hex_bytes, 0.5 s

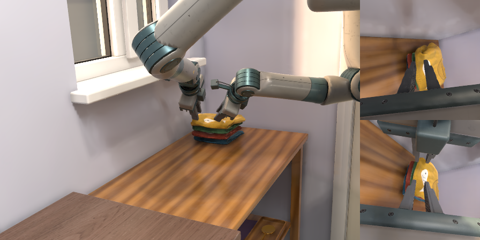R 119 378 1392, -27 57 77, 35 -69 64, 22. L 40 381 1437, 11 71 70, 35 -69 64, 21. Base. Camera 1285, -1 27 96, 100 5 0

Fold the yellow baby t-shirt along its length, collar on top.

84589874F8A7809883D4080689C7478C480282BD54800800800
